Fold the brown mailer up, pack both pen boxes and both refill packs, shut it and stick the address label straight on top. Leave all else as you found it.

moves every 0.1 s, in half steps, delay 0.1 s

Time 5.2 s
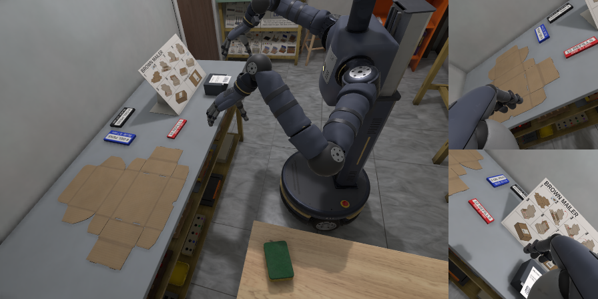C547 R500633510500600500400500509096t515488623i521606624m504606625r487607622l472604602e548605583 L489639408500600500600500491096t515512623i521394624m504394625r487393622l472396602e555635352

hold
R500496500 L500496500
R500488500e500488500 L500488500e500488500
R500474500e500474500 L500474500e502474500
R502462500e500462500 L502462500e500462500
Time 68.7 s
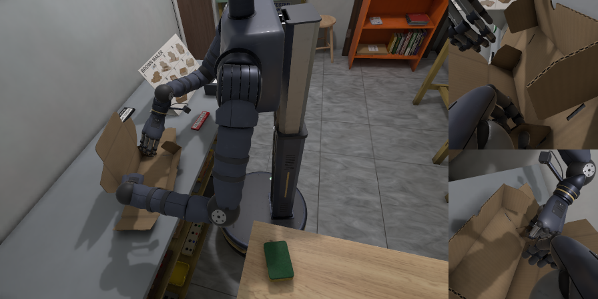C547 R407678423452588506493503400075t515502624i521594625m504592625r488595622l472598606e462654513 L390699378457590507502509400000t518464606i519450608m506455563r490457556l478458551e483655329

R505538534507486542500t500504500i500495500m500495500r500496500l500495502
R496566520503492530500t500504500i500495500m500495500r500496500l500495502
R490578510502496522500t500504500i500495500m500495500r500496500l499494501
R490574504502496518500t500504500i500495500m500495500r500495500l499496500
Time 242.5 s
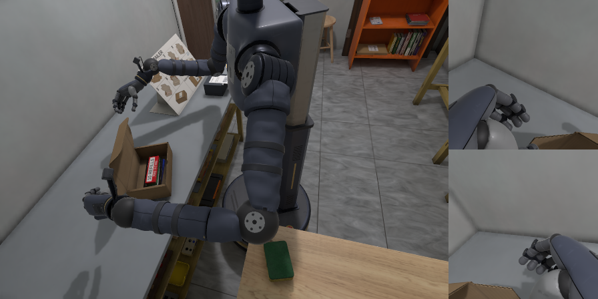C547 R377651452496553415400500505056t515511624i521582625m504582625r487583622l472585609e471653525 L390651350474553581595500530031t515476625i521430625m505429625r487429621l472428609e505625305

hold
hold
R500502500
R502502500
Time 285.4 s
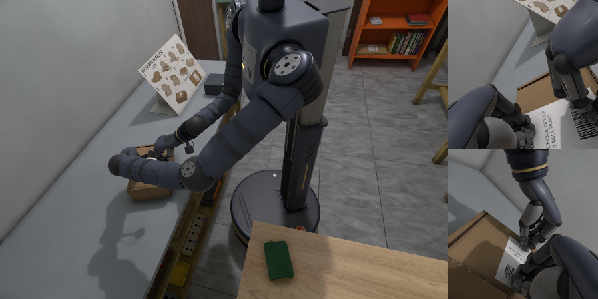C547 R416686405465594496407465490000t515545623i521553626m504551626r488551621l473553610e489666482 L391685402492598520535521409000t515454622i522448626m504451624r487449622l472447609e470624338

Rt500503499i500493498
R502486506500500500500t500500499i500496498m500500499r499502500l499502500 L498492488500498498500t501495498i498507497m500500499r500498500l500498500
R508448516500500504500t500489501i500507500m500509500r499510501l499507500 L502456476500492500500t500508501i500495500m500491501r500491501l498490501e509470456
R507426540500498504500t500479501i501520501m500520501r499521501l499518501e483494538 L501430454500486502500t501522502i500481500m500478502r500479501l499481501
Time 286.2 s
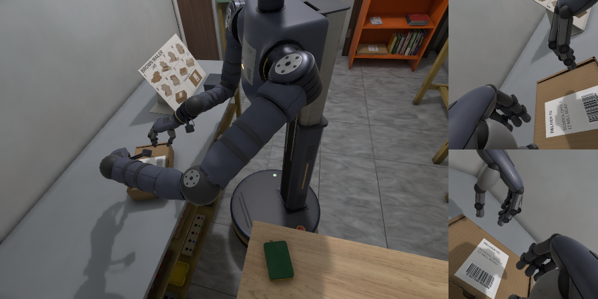C547 R416671423466594494408466483040t515519624i522576627m504573625r488570622l472573610e485662503 L391671384488597520547523415038t515480624i521428626m504426626r487430622l472426610e477615321

R488468612504484492500e492450622 L488464394504480502500r500496500
R490466612504484492500t500501500l500502500e496438624 L490464394504480502500
R490466612502484492500e500422628 L490462396504480502500
R492476586502488492500 L492472420504486502500
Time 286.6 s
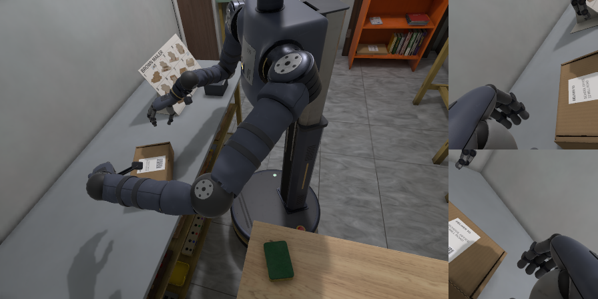C547 R414664445472596493408471473042t515518624i522575626m504575626r487575621l473577609e484653523 L388664363484597521558526423041t515482624i521425626m504425626r487424622l472423609e483612314

R495488540 L495488462
L498500492500498500500
R500500498500500500500
hold
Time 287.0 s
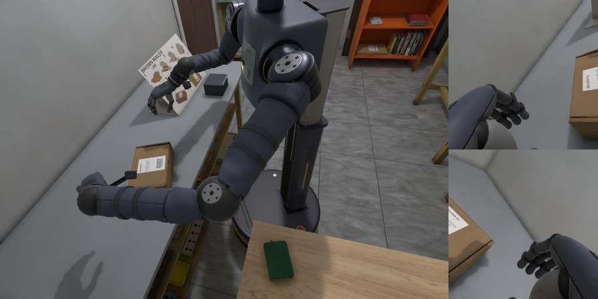C547 R413661456475597493409474467041t515519624i522575626m504575626r487575621l472578609e484644536 L387660353482596521563528427041t515482624i521425626m504425626r487424622l472423609e486611311

hold
hold
R500502500 L500500500
hold
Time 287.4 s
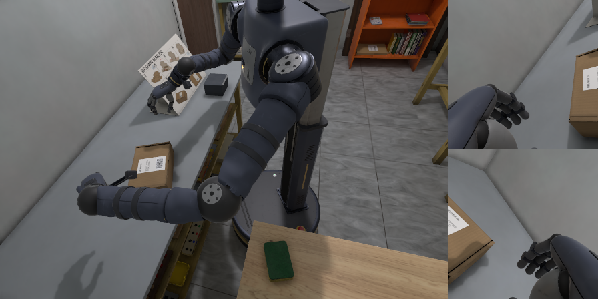C547 R413661456475597493409474467041t515519624i522575626m504575626r487575621l472578609e485644536 L387660353482596521563528427041t515482624i521425626m504425626r487424622l472423609e486611311

R502500500
hold
hold
hold
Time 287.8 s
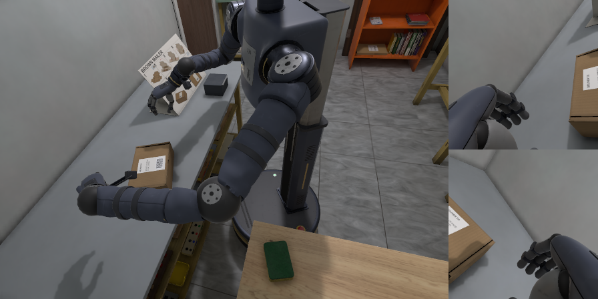C547 R414661456475597493409474467041t515519624i522575626m504575626r487575621l472578609e485644536 L387660353482596521563528427041t515482624i521425626m504425626r487424622l472423609e486611311

hold
hold
hold
hold
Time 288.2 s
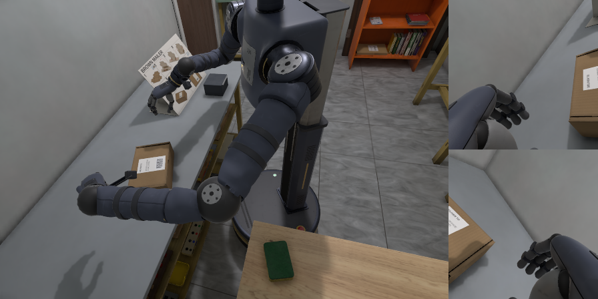C547 R414661456475597493409474467041t515519624i522575626m504575626r487575621l472578609e485644536 L387660353482596521563528427041t515482624i521425626m504425626r487424622l472423609e486611311

hold
hold
hold
hold
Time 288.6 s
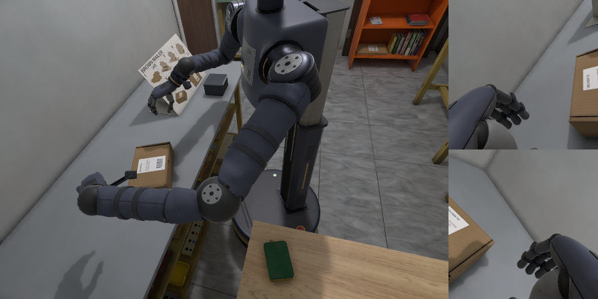C547 R414661456475597493409474467041t515519624i522575626m504575626r487575621l472578609e485644536 L387660353482596521563528427041t515482624i521425626m504425626r487424622l472423609e486611311

done
